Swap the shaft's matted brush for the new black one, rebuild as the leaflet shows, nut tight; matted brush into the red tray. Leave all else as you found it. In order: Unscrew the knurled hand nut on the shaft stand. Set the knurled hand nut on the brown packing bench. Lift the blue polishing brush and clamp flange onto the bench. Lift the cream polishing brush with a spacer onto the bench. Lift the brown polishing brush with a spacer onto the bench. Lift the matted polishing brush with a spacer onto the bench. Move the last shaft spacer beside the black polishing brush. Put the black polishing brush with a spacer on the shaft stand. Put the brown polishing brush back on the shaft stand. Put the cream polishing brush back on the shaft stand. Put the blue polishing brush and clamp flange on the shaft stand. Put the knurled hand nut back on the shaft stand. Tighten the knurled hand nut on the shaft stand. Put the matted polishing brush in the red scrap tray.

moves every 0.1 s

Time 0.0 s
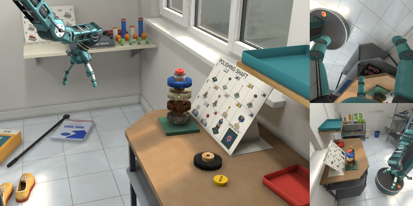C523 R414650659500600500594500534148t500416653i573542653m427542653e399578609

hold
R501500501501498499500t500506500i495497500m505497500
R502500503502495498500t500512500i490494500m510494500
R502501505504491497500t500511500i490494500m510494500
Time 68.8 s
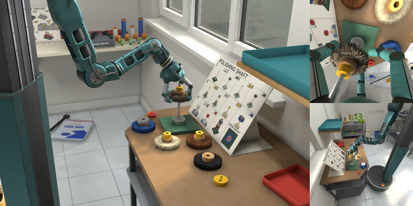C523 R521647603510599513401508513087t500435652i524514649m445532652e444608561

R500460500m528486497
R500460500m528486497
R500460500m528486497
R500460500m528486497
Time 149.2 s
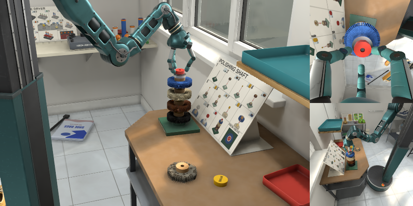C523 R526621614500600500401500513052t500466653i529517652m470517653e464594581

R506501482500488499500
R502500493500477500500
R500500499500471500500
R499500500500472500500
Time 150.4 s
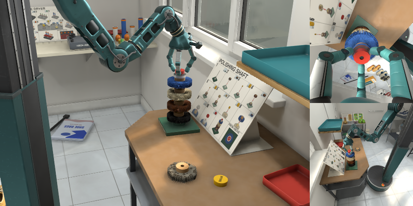C523 R527621611500600500404500470043t500472653i526515652m474515653e463597574

Rt500511500i490494500m511494500
Rt500506500i496498500m505497500
Rt500507497i493496497m508496497
Rt500517491i479488488m521488488
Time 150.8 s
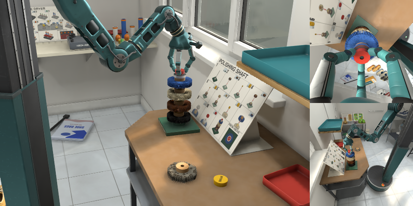C523 R527621611500600500404500470034t500476653i523513653m478513653e463597574

Rt500526485i469482479m531482479
R499500499500502500500
R499500499500515500500t500528484i466480476m533481476
R499499499500529500500t500528484m534481476
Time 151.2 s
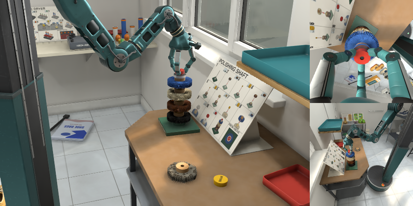C523 R527621611500600500401500484031t500478652i522513652m479512652e463597575

R499499499500536500500i465480476
R499499499500538500500
R499499500500538500500
R499499500500538500500
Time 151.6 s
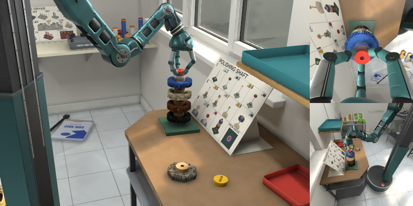C523 R527621611500600500404500529031t500478652i522513652m479512652e465594580

R499499500500538500500i465480475
R499499500500536500500t500522488i472484483m527485483
R499499500499523500500t500508497i490494496m510494496
R499499501499510500500t500499500i500500501m499500500
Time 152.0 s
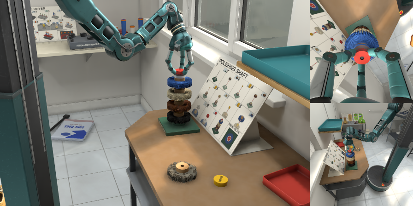C523 R527621611500600500428500569032t500477652i522513652m479512652e468590584

R499499500500502500500t500499500i501501500
Rt500499500i501501500m499501500
R499500500t500499499i502501499m499501499
Rt500495499i504502499m496502499
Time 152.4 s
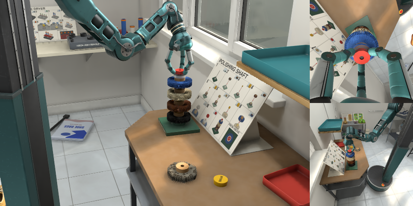C523 R527621611500600500429500570037t500474652i524514652m477513652e468590584

Rt500494500i504502500m496503500
Rt500495500i502501500m497502500
Rt500498500
R500500500500497500500
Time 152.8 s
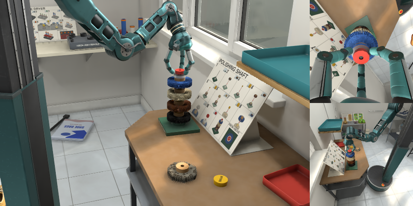C523 R527621611500600500429500570046t500469652i527516652m473515652e468590584

R500500500500480500500
R500500500500462500500
R500500499500452500500
R500499499500450500500
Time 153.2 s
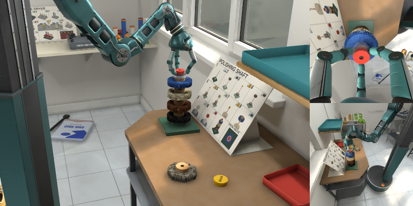C523 R527621611500600500403500524046t500469652i527516652m473515652e465594580

R500500499501450500500
R501500499501453500500
R501500500501470499500
R500500500500488499500
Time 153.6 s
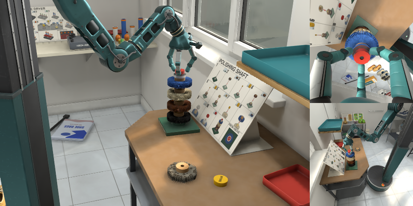C523 R527621611500600500404500470046t500469652i527516652m473515652e463597574

hold
R499500500t500502500i498499500m502499500
Rt500507500i493496500m506496500
Rt500511500i490494500m509495500
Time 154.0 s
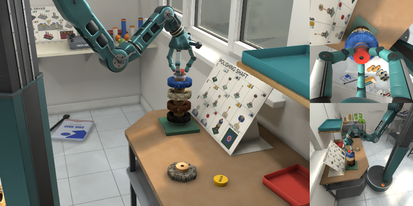C523 R527621611500600500405500470038t500473652i524514652m476514652e463597574

Rt500502499i496498499m504498499
Rt500509495i486492492m513492493
Rt500518490i475486484m524486485
R501500501500502500500i476486486
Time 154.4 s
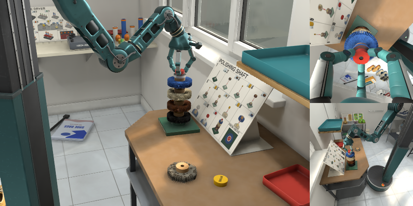C523 R527621611500600500404500470032t500476651i522513651m479512651e463598574

R501499501500515500500m522487487
R500499501500529500500t500519491i474485484m525486485
R501499501500537500500t500522489i471483481m528484482
R501499501500538500500t500525487i468482478m531482479
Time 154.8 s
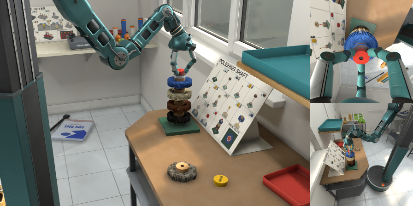C523 R527621611500600500400500503032t500476651i521512651m480512651e463596577

R501499500500538499500
R501498500500538499500
R501498500500538500500
R501498500500536500500t500519491i476486486m524486486
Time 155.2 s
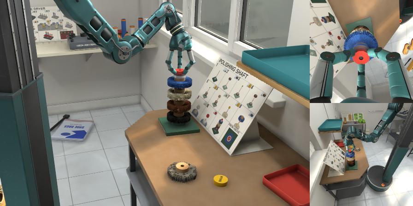C523 R527621611500600500416500554031t500476651i521512651m480512651e466592582

R501498500500523500500t500507497i491495496m509495496
R501498500500509500500t500499500i501500500m499500500
Rt500499500
Rt500498500i501501500m499501500
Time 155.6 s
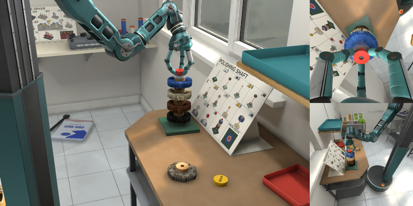C523 R527621611500600500429500570036t500474651i524514652m478513651e468590584

hold
R500500500500497500500
R500500500500480500500
R499500500500462500500t500501500
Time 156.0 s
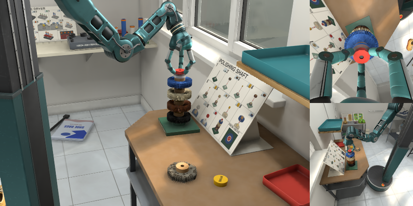C523 R527621611500600500417500556038t500472651i525514652m478513651e467591583

R499500499500452500500
R500500499500450500500
R500501499500450500500
R500501499500453500500
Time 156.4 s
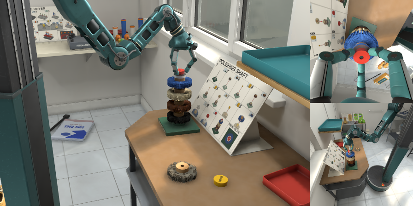C523 R527621611500600500401500488037t500473651i524514652m477513651e463596577

R500500500501470500500
R500500500501488500500
hold
hold
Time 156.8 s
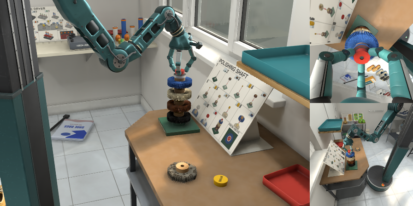C523 R527621611500600500405500470037t500473651i524514651m477513651e463597574

hold
hold
Rt500501499
R499500499
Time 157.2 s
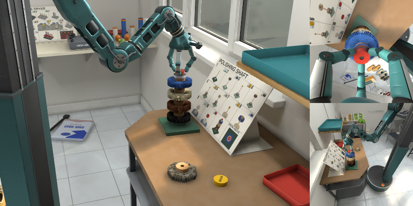C523 R527621611500600500405500470037t500473651i524514651m477513651e463597574

hold
hold
hold
Rt500496502i497498501m502499501
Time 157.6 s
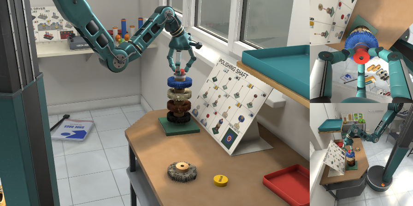C523 R527621611500600500405500470037t500473651i524514651m477513651e463598574

Ri493496501
Ri497498501
Rt500504499i495497498m505497498
Rt500517494i482489489m519489490
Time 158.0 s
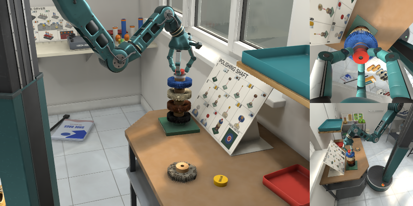C523 R527621610500600500405500470035t500471652i521512653m478513652e463598574

Rt500527488i470483479m531482479
Rt500527486i467481475m534480475
Ri468481476m534481476
R500499501500505500500t500525487i468482477
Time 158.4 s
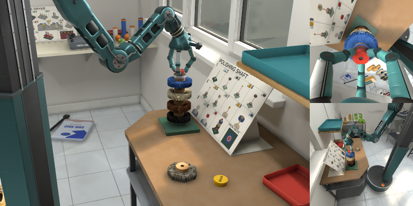C523 R527621610500600500404500471031t500475651i520511651m479512651e463598574

R500499501500515500500
R500499501500522500500
R500499501500525500500
R500499501499526500500
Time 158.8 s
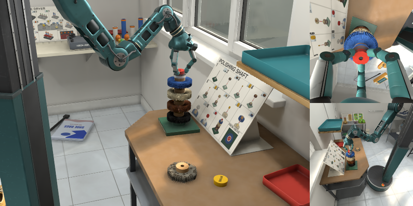C523 R527621610500600501400500501031t500475651i520511651m479512651e463597576

R500499501499526500500
R500499501500526499500
R500499501500525499500
R501499501500525500500
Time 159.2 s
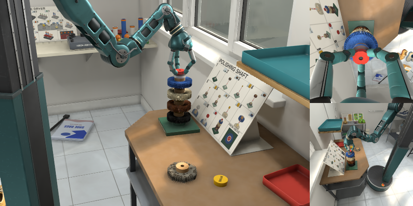C523 R527621610500600500406500535031t500475651i520511651m479512651e464595580

R501499501500526500500
R501499501500526500500
R501499501499526500500i468483477m534481476
R501499500499521500500i468483477m534482476
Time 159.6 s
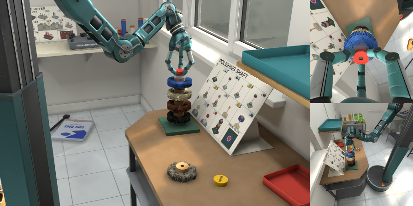C523 R527621611500600500425500566031t500475651i520511651m479512651e467591583

R501499500500511500500i468483477m534482476
R501499500500504500500i467483477m534482476
Ri467483478m534482477
Ri467483477m534482476
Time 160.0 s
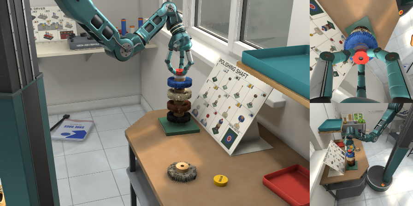C523 R527621611500600500428500570031t500475651i520511651m479512651e468590584

Rt500513495i482491491m519490491
Rt500500499i499500500m501500500
Rt500499500i501500500m499500500
R501499500t500499500i501501500m499501500
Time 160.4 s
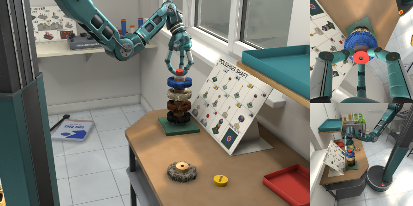C523 R527621611500600500428500570036t500473651i522513652m477513652e468590584

Rt500499500m499501500
hold
R499500500500489500500t500499500m500500499
R499500500500470500500t500501500i499500499
